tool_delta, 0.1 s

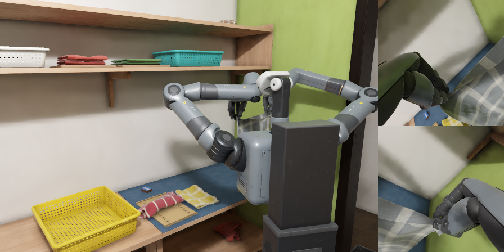R 426 225 1463, -5 98 17, -36 -17 92, 0, tips 16 37 124, 24 51 125, 6 50 125, -13 48 121. L 238 229 1332, -8 99 15, 39 17 -90, 0, tips 15 -37 125, 24 -50 125, 6 -49 125, -13 -47 121. Base. Camera 663, 0 20 98, 100 2 0

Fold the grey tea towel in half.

R500500500t503520493i499487494m500495497r499501500 L500500500500500500501t504478492i499513495m500506497r500500500 B500500500
